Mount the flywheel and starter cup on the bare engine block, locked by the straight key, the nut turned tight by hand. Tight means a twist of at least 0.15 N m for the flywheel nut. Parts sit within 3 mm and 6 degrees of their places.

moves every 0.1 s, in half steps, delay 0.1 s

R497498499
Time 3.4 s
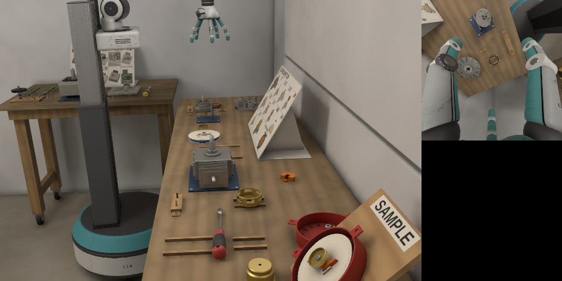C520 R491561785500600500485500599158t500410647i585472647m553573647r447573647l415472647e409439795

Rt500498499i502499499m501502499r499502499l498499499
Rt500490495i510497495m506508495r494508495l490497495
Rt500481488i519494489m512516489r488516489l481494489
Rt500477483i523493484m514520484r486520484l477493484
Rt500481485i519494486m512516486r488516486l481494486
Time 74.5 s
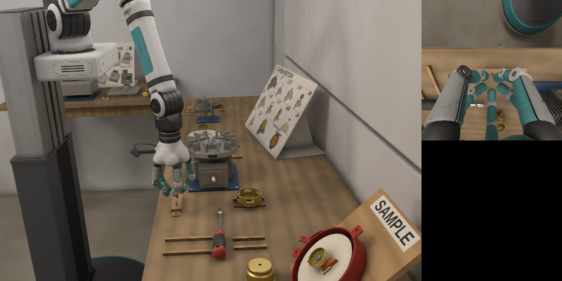C520 R462635530500600500580500560027t500476645i519494644m512517645r488516645l481494645e429484567

hold
hold
Rr499501500
Rm500501500
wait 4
R498508501
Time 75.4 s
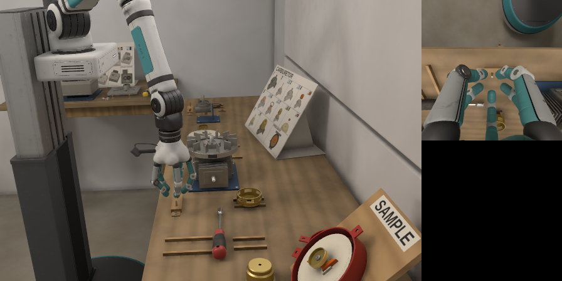C520 R462635530500600500580500560036t500474646i524492646m515521646r485521646l476492646e429484567

R496520502
R497528503
R497532503
R499528503502500499500
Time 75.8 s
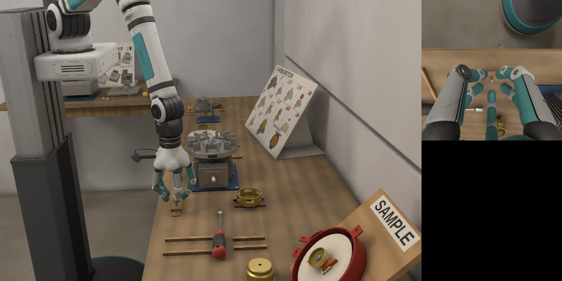C520 R462641530500600500580500560036t500474646i524492646m515521646r485521646l476492646e430488566

R498520501
R498508501
hold
hold
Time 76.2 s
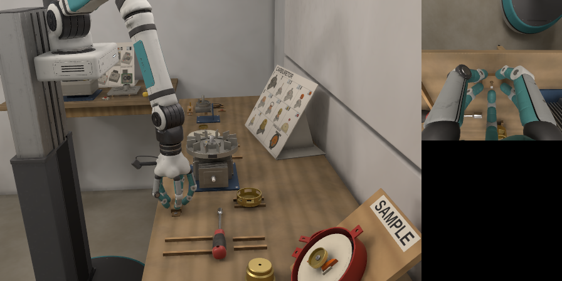C520 R462644530500600501580499560036t500474646i524492646m515521646r485521646l476492646e431491565

hold
Rm496495500r496505499l506502500
hold
Rm497495500r496506500l506502500
Rm496494499r495508501l507502499
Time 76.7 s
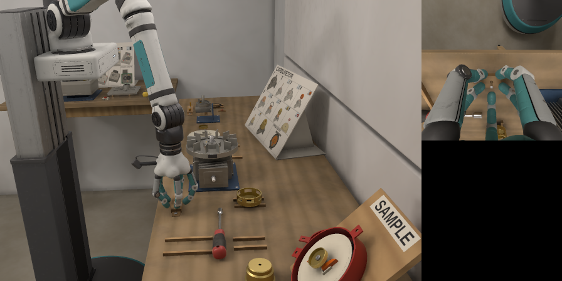C520 R462644530500600501580499560036t500474646i524492646m512517647r481525646l481494647e431491565

Rm495493498l508503498
Rm495493498l508503498
Rm495493497l509503496
Rm495493496l509503496
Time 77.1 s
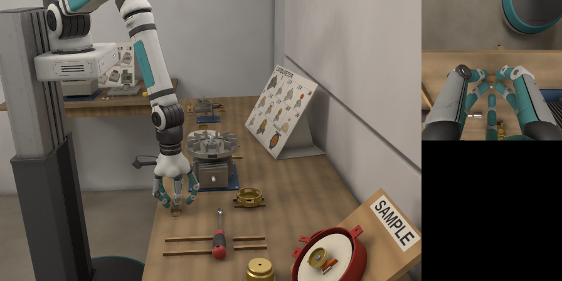C520 R462644530500600501580499560034t500474646i524492646m507509645r478531646l490497644e431491565

Rm495492496l509503495
Rm494493496l509503496
Rl509504495
hold
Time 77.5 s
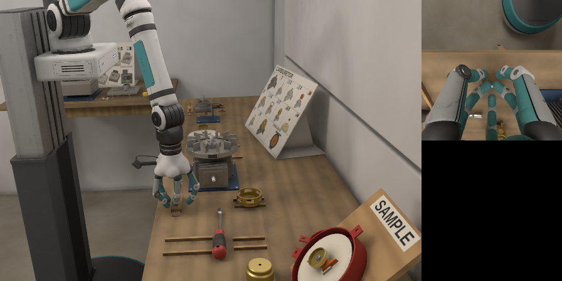C520 R462644530500600501580499560033t500474646i524492646m506506644r478531646l493496644e431491565

hold
R501496502
R503494501l507505495
R503486501
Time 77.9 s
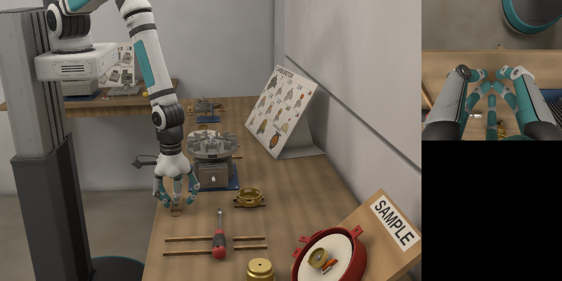C520 R462644530500600501580499560033t500474646i524492646m506506645r478531646l493497644e431491565

R501476502
R501458506
R503440516
R511426534
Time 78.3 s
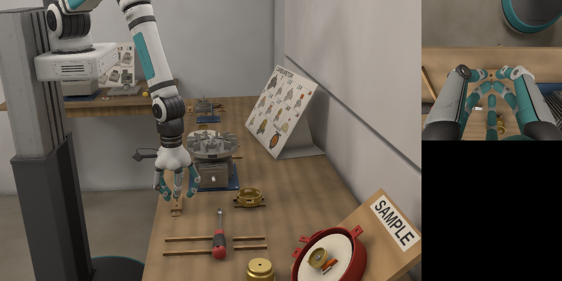C520 R463635531500600500580499560033t500474646i524492646m506507645r478531646l493497644e429483568

R520420553
R526424567
R531434578
R533442586
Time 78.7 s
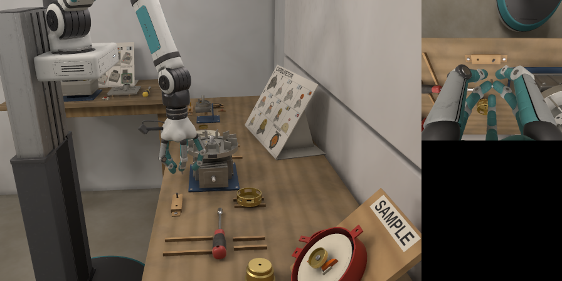C520 R469619545500600500580500560033t500474646i524492646m506507645r478531646l493497644e429469580

R534450590500502500500
R537456591
R538462593501500502500
R537470595
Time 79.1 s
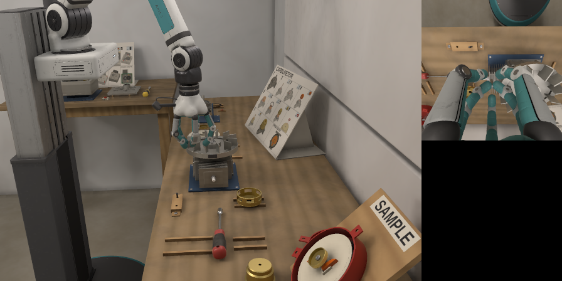C520 R477610565500600499581501559033t500474646i524492646m506507645r478531646l493497644e430461594

R536476594
R534488584
R527500569
R517518543
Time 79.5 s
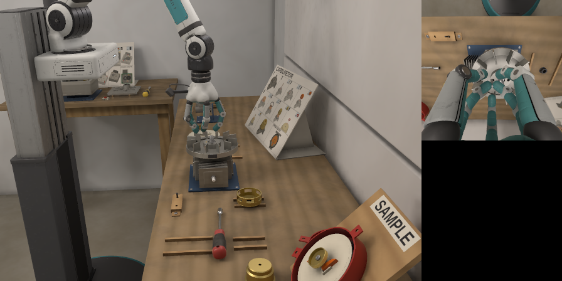C520 R485607584499600499581501559033t500474646i524492646m506507645r478531646l493497644e433459604

R507530521
R501530506
R498522501
R497512499
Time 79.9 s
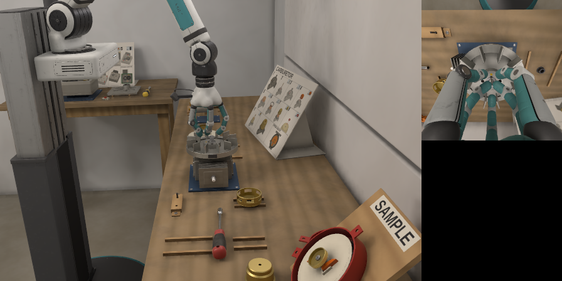C520 R486613587499600500581501559033t500474646i524492646m506507645r478531646l493497644e437463604

R497502499499500498500
hold
hold
hold
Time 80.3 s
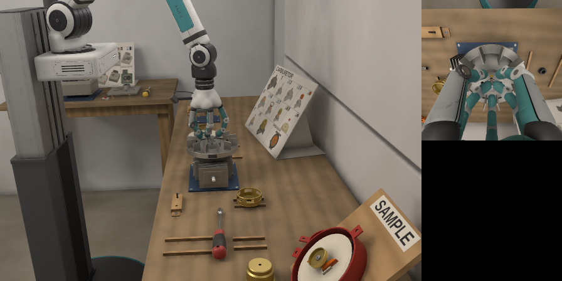C520 R486614587500600500581500559033t500474646i524492646m506507645r478531646l493497644e437463604

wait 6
R499498498
hold
hold
R497500499
hold
R497498499
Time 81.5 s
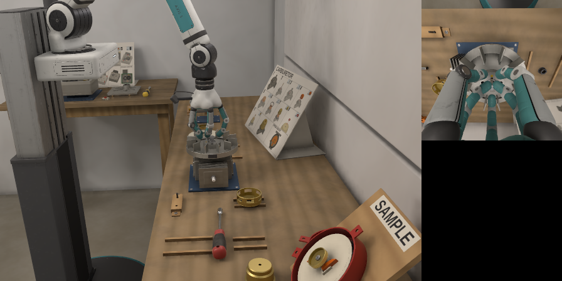C520 R486614586500600500581500559033t500474646i524492646m506507645r478531646l493497644e437463604

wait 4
R499500498504500505500
R502502499508500507500
R502504499508502507500
R499504498507502506500
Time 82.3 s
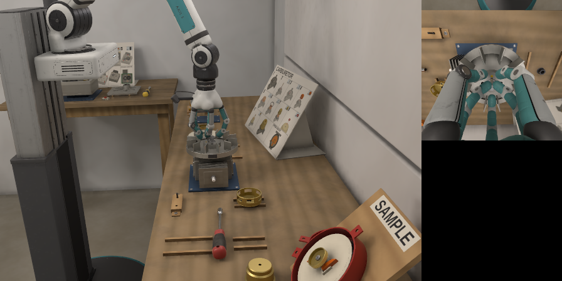C520 R486614586496600503581501559033t500474646i524492646m506507645r478531646l493497644e439465603

R499502498
R498504501
R498504501
R498502501
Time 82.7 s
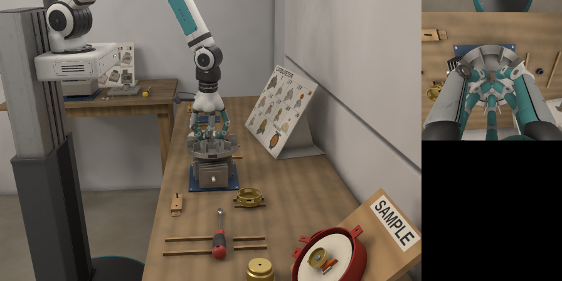C520 R486616586494600506581502558033t500474646i524492646m506507645r478531646l493497644e440467602

hold
hold
hold
hold
hold
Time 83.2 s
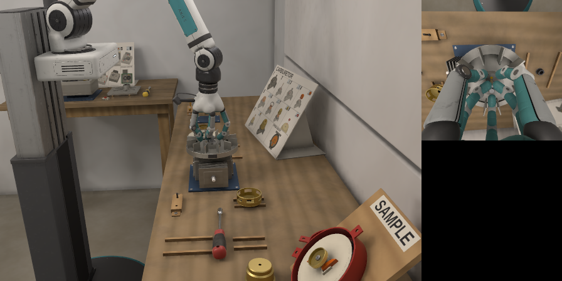C520 R486616586494600505581501558033t500474646i524492646m506507645r478531646l493497644e440467602

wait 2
R497502499
R497504499
R498504501
R498504501
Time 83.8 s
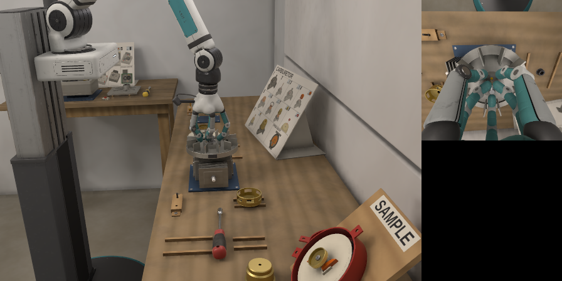C520 R486617586494600505581502558033t500474646i524492646m506507645r478531646l493497644e440467602

hold
hold
Rr499500500
Rr498500500
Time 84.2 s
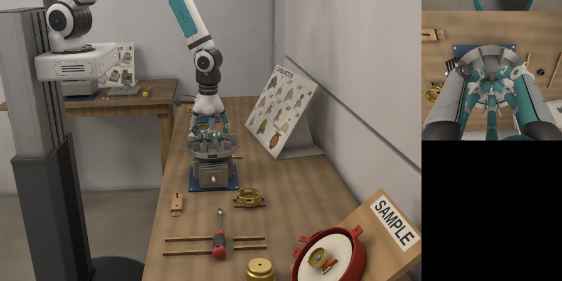C520 R486617586494600505581501558033t500474646i524492646m506507645r478531646l493497644e440467602

Rr498500501
Rr498500501
hold
Rr498501501
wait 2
Rm497497498r500501500l504502498
Rm500499500r500499500l501500500
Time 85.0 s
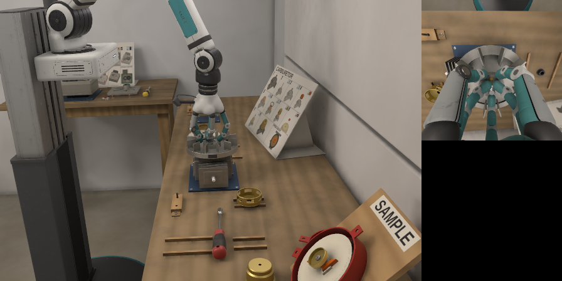C520 R486617586494600505581501558033t500474646i524492646m507507645r477531647l493497644e440467602

Rt500499500m500501500r500501500l499500500
Ri501500500m500501500r499501500
Rt500498500i502499500m500501499r499502500l499500499
Rt500498500i503499500m501501499r498502500l499500499
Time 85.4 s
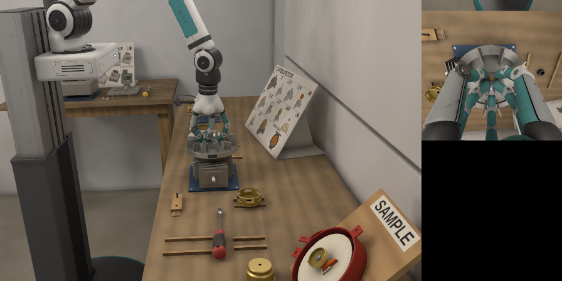C520 R486617586494600505581501558035t500473646i525492646m507508645r477531646l492496644e440467602

Rt500495500i505498500m503505500r496506500l494499500
Rm506509501r495507500l488497501
Rm507512502r495507500l485496502
Rm508513501l485496502
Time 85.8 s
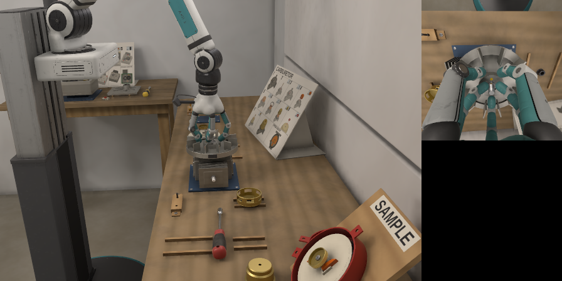C520 R486617586494600505581501558048t500468646i529490646m512515645r473536646l482494644e440467602

Rm506510501l488497502
Rr502498500
Rr503496500
Rr503496500
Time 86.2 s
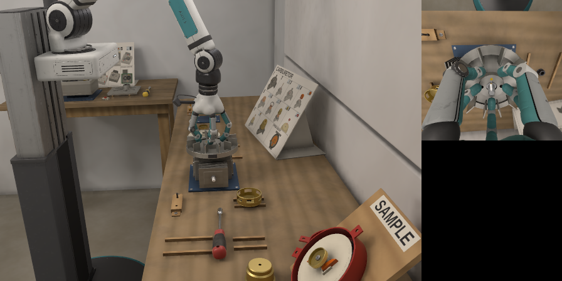C520 R486617586494600505581501558056t500468646i530490646m518525646r473537646l471491646e440467602

Rr503496500l499499500
R500494500t500494500i506498500m504505500r498502500l493498500
R497486499t500491500i509497500m506508500r496506500l490497500
R499470498t500489500i512496500m507510500r493509500l488496500
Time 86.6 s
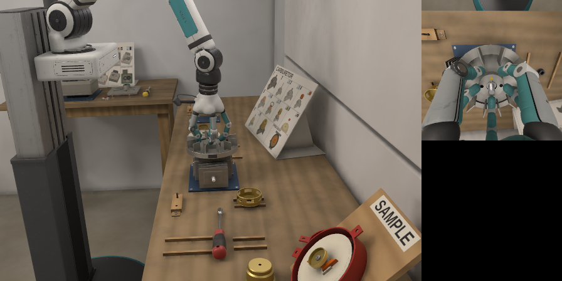C520 R486616586494600505581501558063t500463646i534489646m521528646r473537646l466489646e440467602

R500454496500498500500t500489500i512496500m507510500r493510500l488496500
R507448481498494496500t500489500i512496500m507510500r493510500l489496500
R517454459496488491500t500489500i511497500m507510500r493509500l489496500
R531470438493476484500t500489500i511497500m507510500r493509500l489496500
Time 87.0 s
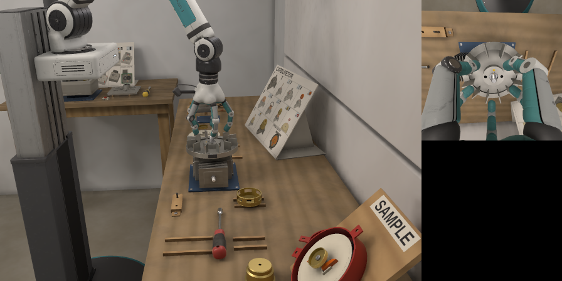C520 R489606582498600504578500562091t500449646i548484646m529540646r464549647l453485646e435461602

R540486423487462477500t500488500i511496500m507510500r493509500l488496500
R543498415483452477500t500488500i512496500m507510500r493510500l488496500
R543508415479444479500t500489500i512496500m507510500r493510500l488496500
R543518417479438488500t500491500i510497500m506509500r495508500l490497500
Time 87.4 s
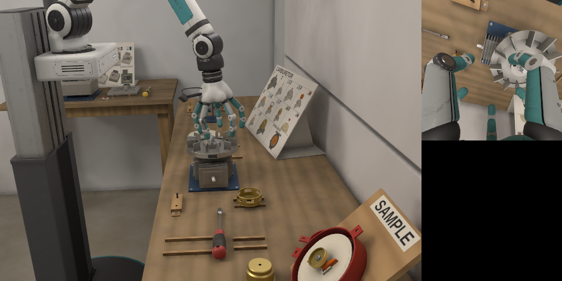C520 R499605564514599495551497586120t500435646i561480647m537552647r456560647l439480647e434463596

R543526417481436498500t500494500r497504500
R545534416488434508500r500501500
R543544417495436518500m501501500r501499500
R540554425501444522500r502498500
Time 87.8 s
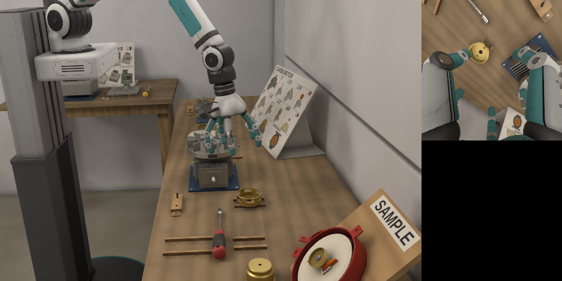C520 R509613545512599493504506600131t500429646i567478647m541557647r454564647l433478647e441478586

R535562436505456522500r502498500
R525564453507468515500r502498500
R514560472503482507500r501498500
R506546489502492504500r502497500
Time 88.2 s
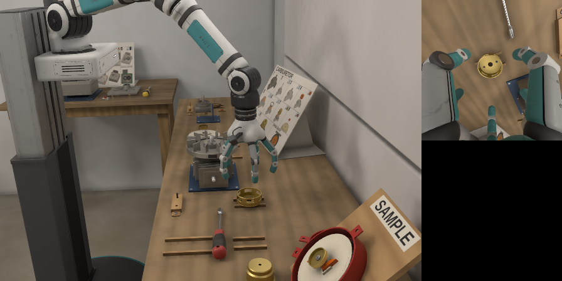C520 R515629534500600500478500597129t500429646i567478647m541557647r456561647l433478647e447501579

R501530497
R500516500r502497500
hold
hold
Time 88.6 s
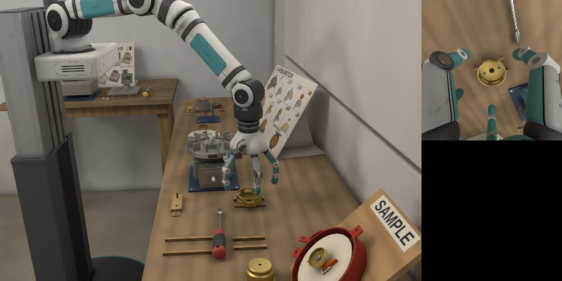C520 R515632534500600500477500597126t500429646i567478647m541557647r458558647l433478647e448507578

hold
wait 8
R497498503
hold
hold
